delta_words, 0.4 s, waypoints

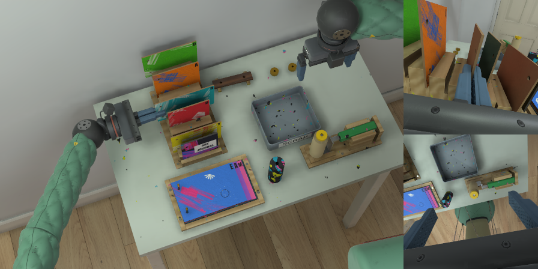R 245 1347 772, 0 100 0, 95 0 30, 110. L -171 1594 786, 94 0 33, 33 6 -94, 2. Base. Camera 1708, -3 91 41, 100 4 0

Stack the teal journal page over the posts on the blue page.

R right 0 tipaway 0 L up 32 tipaway 0 close 2
